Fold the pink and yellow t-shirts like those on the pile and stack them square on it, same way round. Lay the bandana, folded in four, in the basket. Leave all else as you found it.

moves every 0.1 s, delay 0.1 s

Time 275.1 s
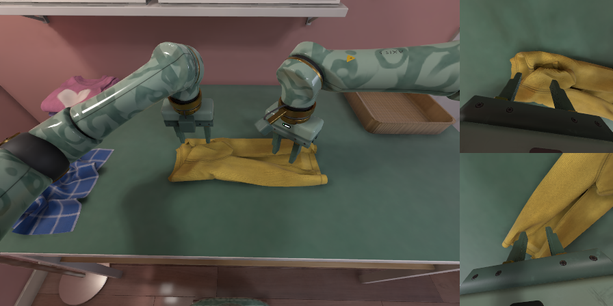C551 R537597324505600497421505561041e599527298 L481598338499599510600501500058e420564298 E500552

R496502497506486501500 L507501493503500500500
R497502497505486501500 L506501493502500500503e503506498
R497502498505485501500 L506501494502500500500e503506498
R497502498506485501503 L506500495503500500500
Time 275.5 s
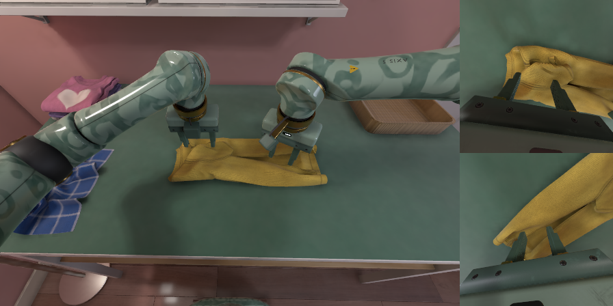C551 R535598323503600505411500545041e600527297 L483598335500599513600500500061e421566298 E500552

R498502498506486500500 L505501495503500500500
R498502498506486500500 L504501494503500500505
R496505496505486500500 L504503492503500500500
R496508495505486499505 L505506490503500500500
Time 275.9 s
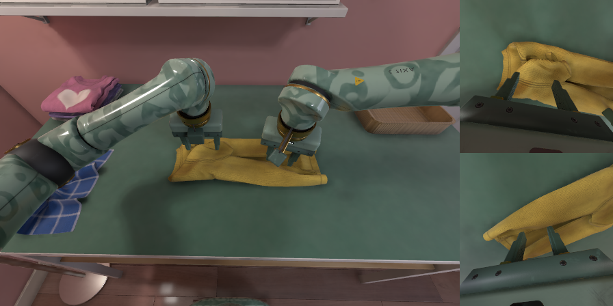C551 R534600322500599515402497522049e602526296 L486600332499598519600501500066e421567297 E500552

R496510495506485498500 L506509490503500500500
R496512495506486497500 L505512490504500500504
R497514496505488497500 L503514493
R499516497504491498500 L501515496502500500500
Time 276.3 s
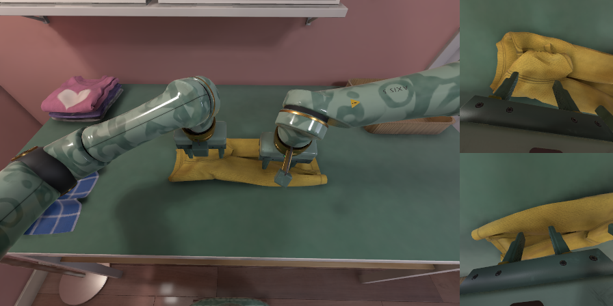C551 R533605320500597522400500504049e600528297 L487604329499597523600501500070e422572295 E500552

R500516499 L501514498
R500514499 L501512498501500500500
R500508499500500500500 L500506499
hold
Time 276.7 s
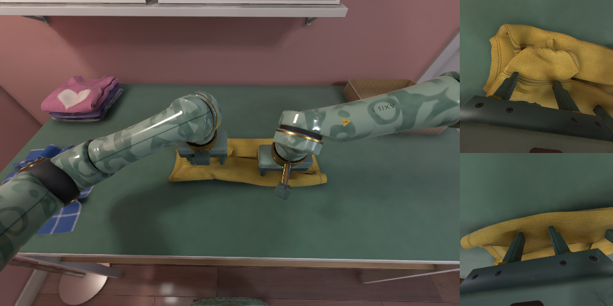C551 R533611320500597524400500500049e599531298 L488609329499597524600501500070e422576293 E500552

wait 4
L499500500
hold
hold
hold
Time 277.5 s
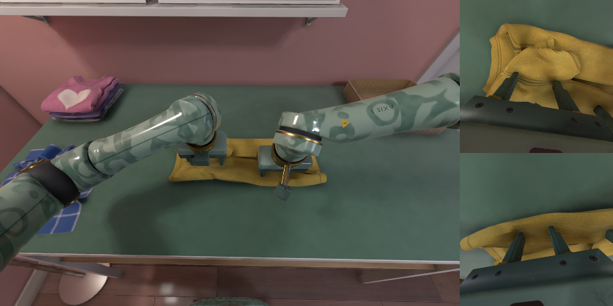C551 R533611320500597524400500500049e600531298 L487609329499597524600501500070e422576293 E500552

L500499497
R500500498 L500500494
R500500496 L500500490500500499500
R500500495 L500500488
R500500496 L501501487e498503497
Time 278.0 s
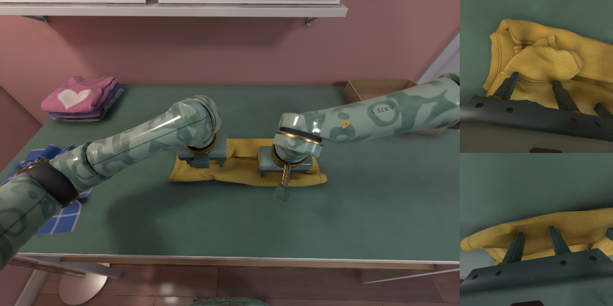C551 R533611319500597524400500500049e600531298 L487609325500597524600500501070e420576292 E500552

R500500496 L501501487e499503498
R500500495 L501501487
R500499495 L500500488
R500499496 L500500490
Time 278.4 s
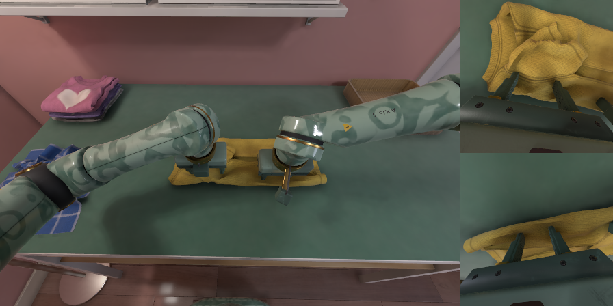C551 R533611317500597524400500500049e600531298 L488610320500597524600500500070e419576291 E500552

R500500497 L500500492
hold
hold
hold
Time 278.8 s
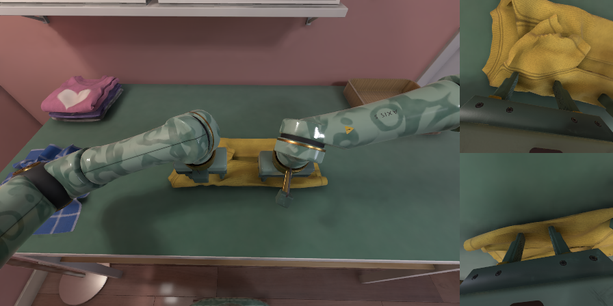C551 R533611316500597524400500500049e600531298 L488610318500597524600500501070e419576291 E500552

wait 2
R500500498 L501500497
R500500496 L501500495
R500500494 L500500494
R500500493 L499500492
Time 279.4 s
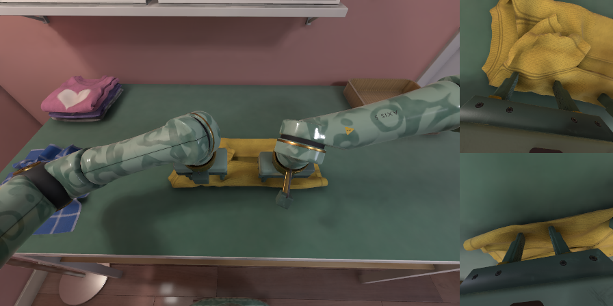C551 R533611315500597524400500500049e600531298 L488610317500597524600500501070e419576291 E500552

R501500493 L500500491
R501500493 L500500492
R500500494501500501500 L500500494
R500500495 L500500495
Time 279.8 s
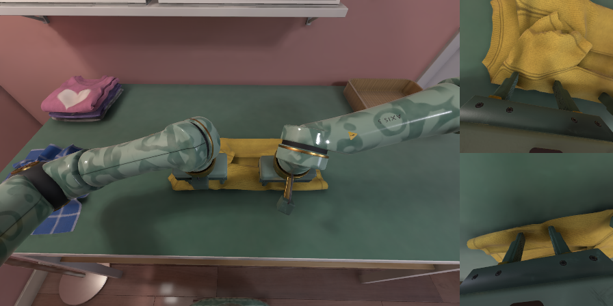C551 R533611312500597524400500500049e600531298 L488610314500597524600500501070e418576291 E500552

R500500497500500500500
hold
hold
hold
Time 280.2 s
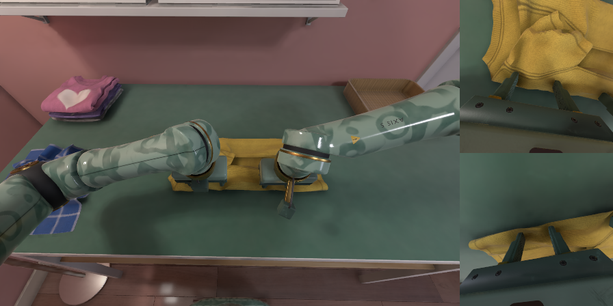C551 R533611312500597525400500500049e600531298 L488610313500597524600500501070e418576291 E500552

hold
R500494500 L500494499500500500497
R500486500 L500488499500501500490
R500478499499500500500 L499481500499501500496
R500475498497500500500 L498476502498500500500e499481510
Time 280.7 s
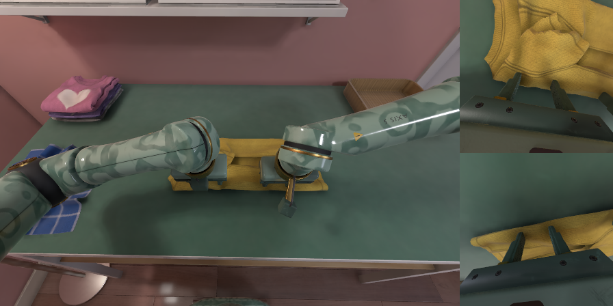C551 R533608312500597524400500500049e601528297 L488607313500597524600500500061e418571294 E500552

R502479498495500499500 L492479508496500500496
R503485497494500500500 L487485515495500500493
R503489497495500500500 L483489519495500500500
R503491496496500500500 L482491521495500500497
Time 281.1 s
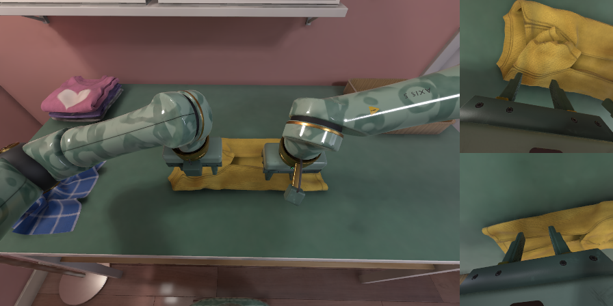C551 R534599311500599517400500500049e603524295 L483599318500598517600500500056e415566295 E500552

R504492496496500500500 L482492521496500500500
R504493497496500500500 L482492521497499500500
R504493497496500500500 L482493521497500500500
R504493497497500500500 L482493521497500500497
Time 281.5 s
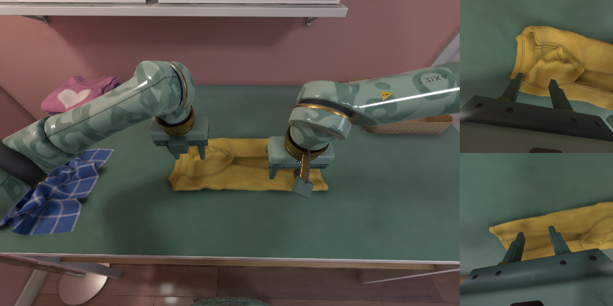C551 R535596309500599512400500500049e605522293 L476596327501599512600499500053e411563295 E500552

R503495498498500500500 L485494517e498499499
R502496498498500500500 L490496512499500500500
L495498505
hold
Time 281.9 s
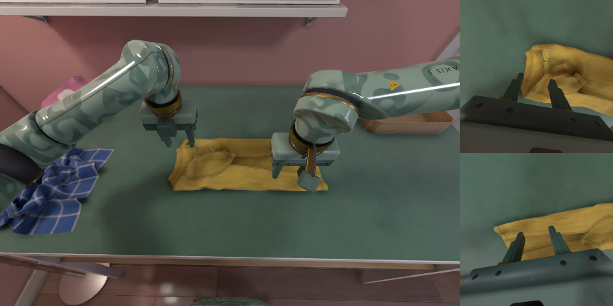C551 R536594309499600508400499500049e606521293 L470594333501600509600499500050e410563295 E500552

hold
hold
hold
R493500499 L500500502
R484500499500500499500 L500500504499500500500
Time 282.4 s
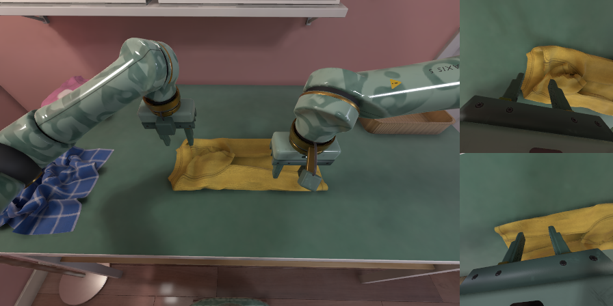C551 R535594309499600508400499500049e605521293 L470594334501600509600499500050e410563295 E500552

R474500500499500499500 L499500506
R467499500498500499500 L499500508499500499500
R464499499 L499501508498500499500
R464500499499500500500 L499501508498500499500
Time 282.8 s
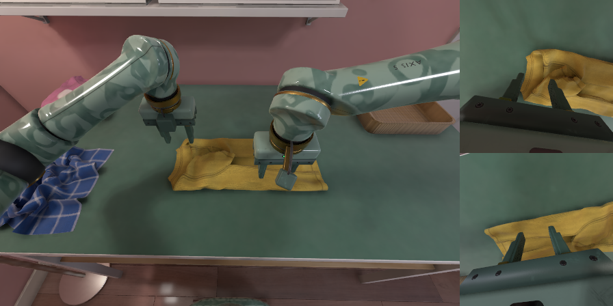C551 R524594309501600506400501500049e592521300 L470594337502600507600498500050e412563295 E500552

R464500499498500500500 L499500508499500499500
R464500499498500500500 L499501508499500499500
R464501500498500499500 L499502508498500499500
R464501500 L499502507498500499500
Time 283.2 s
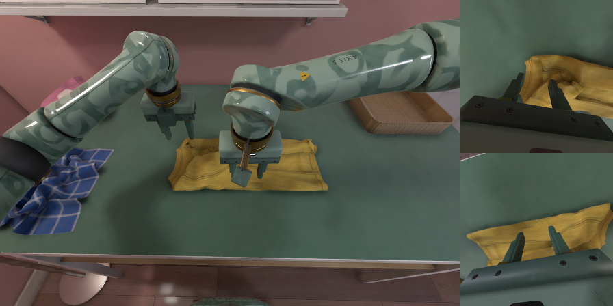C551 R507595309503600503400503500049e576522305 L470595341503600503600497500050e414563296 E500552

R464500500498500500500 L499502507498500499500
R465500500498500500500 L500502506498500499497
R465501500499500499500 L500503505499500499500
R465503501499500499500e463507499 L500504505499500499500
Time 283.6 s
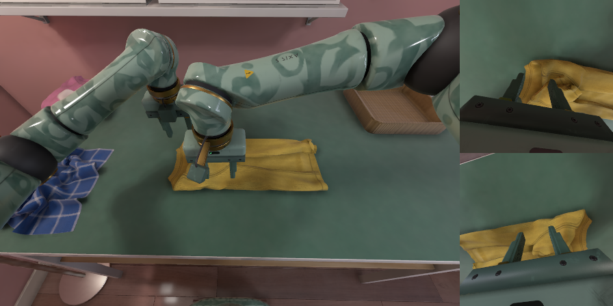C551 R493595309504600501400504500049e560524306 L470596343504600500600496500047e416564297 E500552

R465505501500500499500e464511498 L500505504500500499500
R466507502500500499500e463508495 L500506504500500498500
R467510503500500498500e462509493 L500507504
R469512503501500498500 L500507503
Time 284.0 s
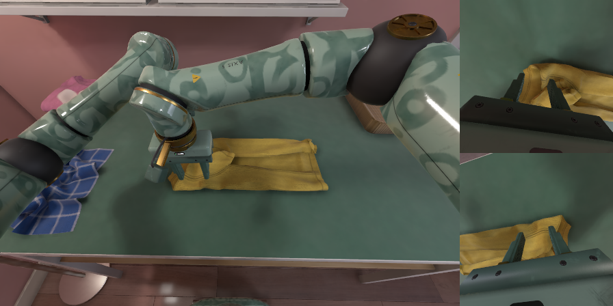C551 R478598310507600500400507500049e543528304 L469599345507600500600493500047e417566296 E500552

R476513503 L500508502501499499500
R484510503501500499500 L500506501
R492506501 L500503499500500499500
L501501499
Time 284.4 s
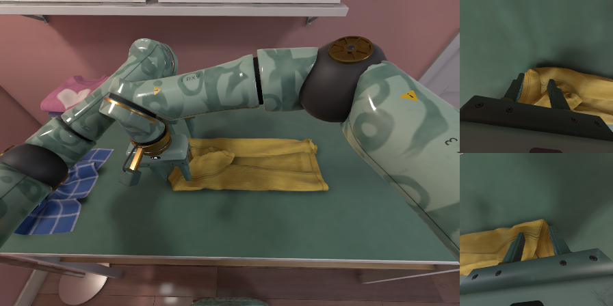C551 R469602311510600500400510500049e533531301 L469602346508600500600492501047e418568295 E500552

hold
hold
R500506500 L500507500e504508496
R500514500500499501500 L499515500
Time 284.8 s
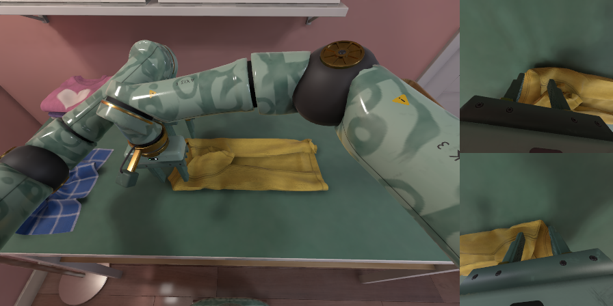C551 R469603311509600500400509500049e533531301 L470602346508600500600492500047e419570295 E500552

R500518500 L499519500
R500517500 L499517501
R500510500 L499510500
L500503500
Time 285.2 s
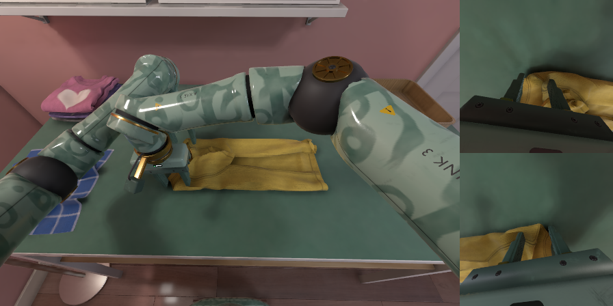C551 R469611311509600500400509499049e533536301 L469610347509600500600491501047e420575293 E500552

hold
hold
R500500499 L500500499
R500503499 L500503499
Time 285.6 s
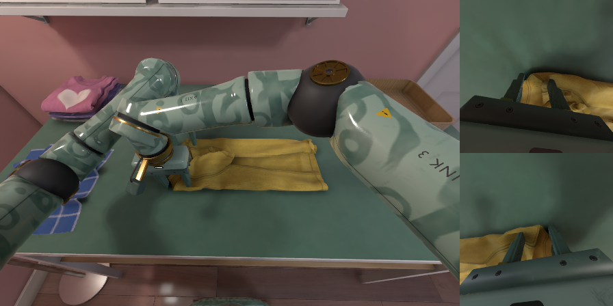C551 R469611311509600500400509499049e533536301 L469610347508600500600492500047e420575293 E500552

R501507500 L501507499
R501506500 L501506500
R500504499 L501504500
R500502499
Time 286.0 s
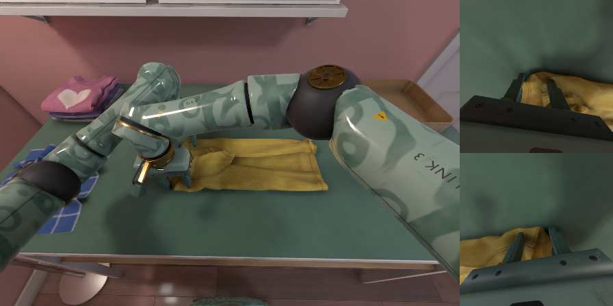C551 R469613312508600500400508499048e533537301 L469613347508600500600492500047e421576292 E500552

hold
R500503499
hold
R500502499 L501503500
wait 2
R501502499500500500494 L501502500500500499492
R503502499 L503502500
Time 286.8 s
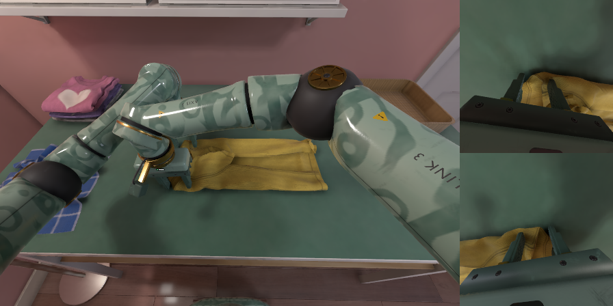C551 R469613312508600501400508500048e533537301 L469613347508600500600492500048e421576293 E500552

R504502500499500500492 L504502500500500500490
R505502500 L505501500500500500492
R505501500500500500490 L505501500500500500490
R505501500500500500490 L504502499
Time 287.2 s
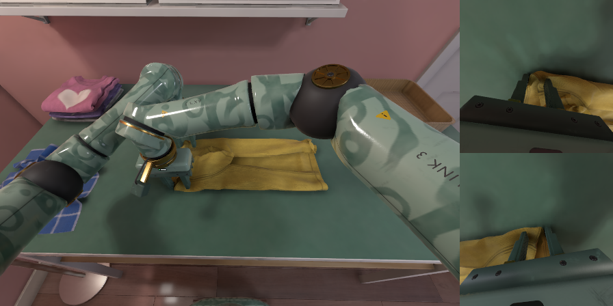C551 R470613312508600500400508500026e535537302 L471613347509600500600491500028e422576293 E500552

R504502500500500500494 L504502499500500500490
R504502500 L504502500500500500490
R504502500500500500490 L503502500500500500493
R505502500500500500491 L504502500
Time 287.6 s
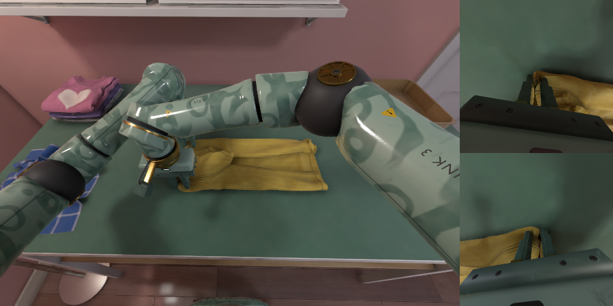C551 R472613312508600500400508500010e536537302 L472612347509600500600491500012e423576293 E500552

R506502500500500500495 L505502499500500500494
R507502500500500499495 L507502499500500500494
R506502500 L507502499
R504502500
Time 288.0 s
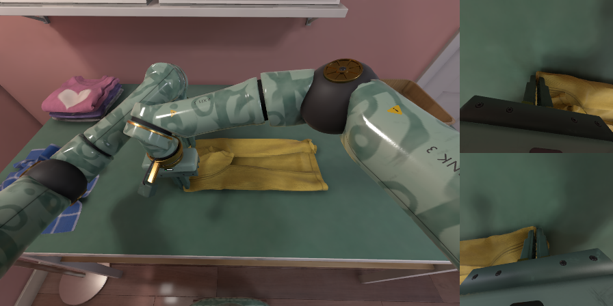C551 R474613311508600501400508499004e538536303 L474612347509600501600491500005e424576294 E500552

hold
L502503500500500500490
hold
hold
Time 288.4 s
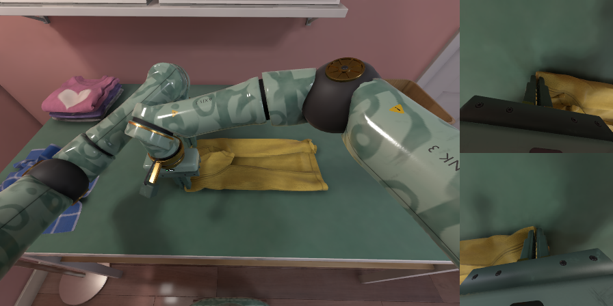C551 R474613311508600501400508499004e538536303 L475612347509600501600491500004e424576294 E500552

hold
R502496501499500501500 L502497499499500501500
R504490501499500503500 L503490499499500503500
R507482500500500505500 L506482500499500505500
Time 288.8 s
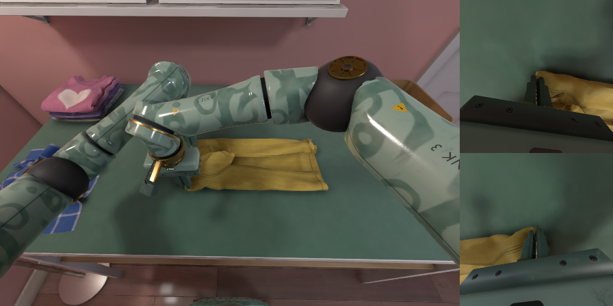C551 R475611311506600500400506499004e541535303 L475611347507600500600493500004e425574294 E500552

R509477499500501506500 L509477500500500506500
R513477499499501508500 L513477499500500508500
R517480499499500509500 L517480499500500509500
R520483500500500508500 L520483500500500509500
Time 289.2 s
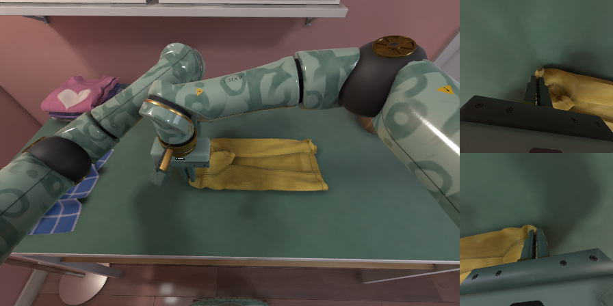C551 R480601311495600500400495500004e554531306 L480602347495600500600505500004e430564300 E500552

R520484500500500507500 L520484500500500507500e521472513
R517487499500500505500 L516487499500500505500
R512491499500500504500 L511490499500500503500
R506495500 L506495500500500502500
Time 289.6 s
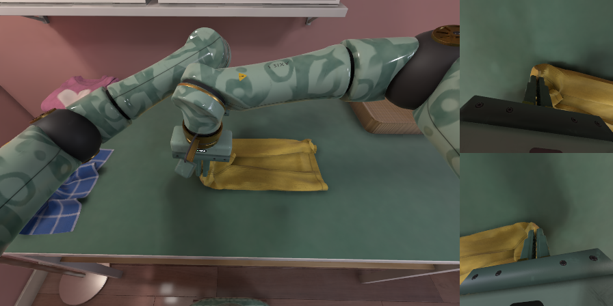C551 R487596311486599500401486500004e566529307 L487596347487599500599513500004e437555304 E500552

hold
R500500499
hold
hold
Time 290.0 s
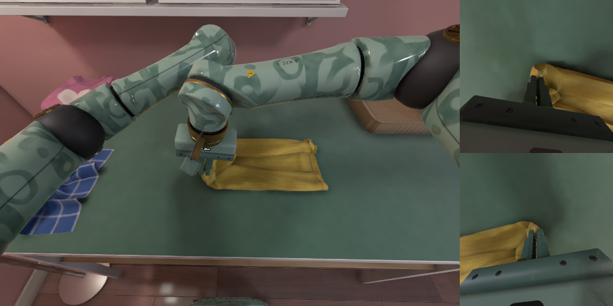C551 R488595311486599500401486500004e567529307 L488596347486599500599514500004e438555304 E500552

B500493500
B500481500
B500469501
B500458500
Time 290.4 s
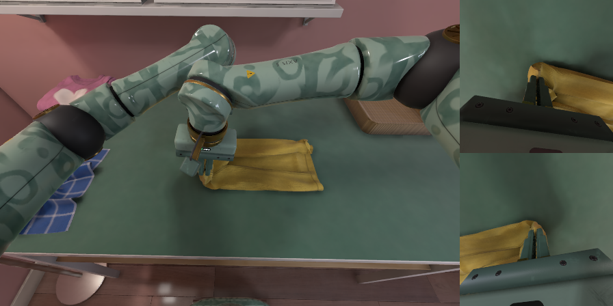C551 R488596311486599500401486500004e567529307 L488596347486599500599514500004e439555304 E500552

B500449500
B500444501
B500442501
B500444500
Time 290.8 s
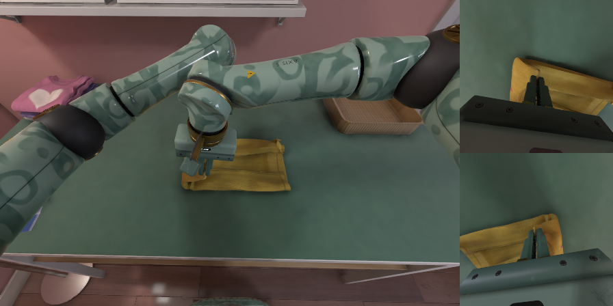C551 R488596311486599500401486500004e567529307 L488596347486599500599514500004e438555304 E500552

B500450500
B500458500
B500469500
B500482500
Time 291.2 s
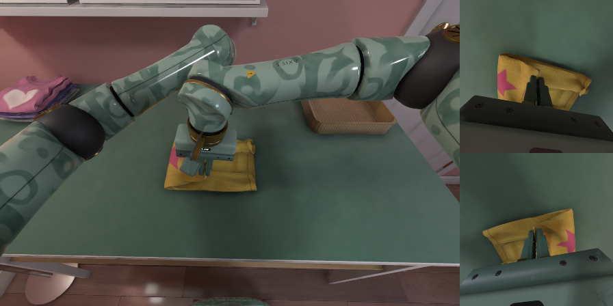C551 R487596311486599500401486500004e566529307 L488596347486599500599514500004e437555304 E500552

hold
hold
hold
hold
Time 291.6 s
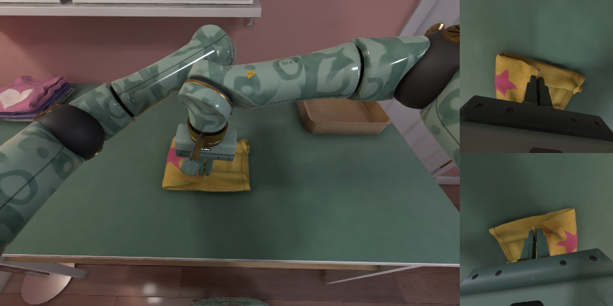C551 R488596311486599500401486500004e567529307 L488596347486599500599514500004e438555304 E500552

hold
hold
hold
hold
